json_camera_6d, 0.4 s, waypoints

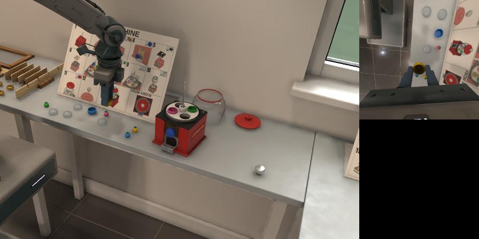R -228 -66 1131, -15 81 57, 20 -54 82, 31. Base. Camera 718, 7 -83 -56
{"arm": {"position": [-0.228, -0.066, 1.131], "rotation": [-0.967, -0.241, 0.082, 0.204, -0.539, 0.818], "gripper": 0.031}, "base": [0.000, 0.000, 0.000]}

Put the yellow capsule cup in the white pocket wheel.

{"arm": {"position": [-0.123, -0.068, 1.075], "rotation": [-0.759, -0.473, 0.448, 0.637, -0.395, 0.662], "gripper": 0.025}, "base": [0.000, 0.000, 0.000]}
